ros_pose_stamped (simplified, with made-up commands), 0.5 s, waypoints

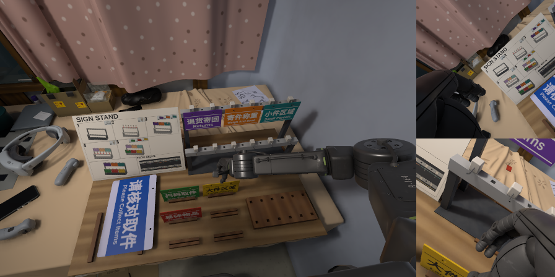R 468 -108 179, -13 20 -97, 99 0 -14, 24, tips 12 21 105, 20 57 105, 5 59 105, -8 34 55, -18 33 50. L 266 385 582, 0 0 -100, -100 0 0, 81, tips 13 10 103, 18 -89 104, 3 -90 105, -11 -90 102, -24 -88 86. Base. Head -8 50. Camera 128 -11 822, 64 -9 -77, -14 -99 0
right_pose: {position: {x: 0.4678, y: -0.1077, z: 0.1787}, orientation: {x: -0.708, y: -0.695, z: -0.025, w: 0.120}}
right_gripper: {position: 0.0242}
right_thumb: {thumb_x: 0.0124, thumb_y: 0.0210, thumb_z: 0.1045}
right_index: {index_x: 0.0196, index_y: 0.0569, index_z: 0.1055}
right_middle: {middle_x: 0.0051, middle_y: 0.0586, middle_z: 0.1052}
right_ring: {ring_x: -0.0084, ring_y: 0.0341, ring_z: 0.0554}
right_little: {little_x: -0.0178, little_y: 0.0331, little_z: 0.0499}
left_pose: {position: {x: 0.2656, y: 0.3847, z: 0.5819}, orientation: {x: 0.707, y: -0.707, z: 0.000, w: 0.001}}
left_gripper: {position: 0.0806}
left_thumb: {thumb_x: 0.0126, thumb_y: 0.0104, thumb_z: 0.1033}
left_index: {index_x: 0.0177, index_y: -0.0890, index_z: 0.1043}
left_middle: {middle_x: 0.0033, middle_y: -0.0895, middle_z: 0.1053}
left_ring: {ring_x: -0.0105, ring_y: -0.0901, ring_z: 0.1021}
left_little: {little_x: -0.0237, little_y: -0.0879, little_z: 0.0858}
base: {forward: 0.0000, left: 0.0000, turn_left: 0.000}
head: {pan: -0.141, tilt: 0.873}

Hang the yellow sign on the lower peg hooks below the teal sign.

right_pose: {position: {x: 0.4641, y: -0.1121, z: 0.1556}, orientation: {x: -0.708, y: -0.695, z: -0.024, w: 0.122}}
right_gripper: {position: 0.0190}
right_thumb: {thumb_x: 0.0129, thumb_y: 0.0235, thumb_z: 0.1043}
right_index: {index_x: 0.0196, index_y: 0.0552, index_z: 0.1050}
right_middle: {middle_x: 0.0051, middle_y: 0.0558, middle_z: 0.1055}
right_ring: {ring_x: -0.0084, ring_y: 0.0339, ring_z: 0.0554}
right_little: {little_x: -0.0179, little_y: 0.0330, little_z: 0.0504}
left_pose: {position: {x: 0.2658, y: 0.3854, z: 0.5817}, orientation: {x: 0.707, y: -0.707, z: 0.000, w: 0.000}}
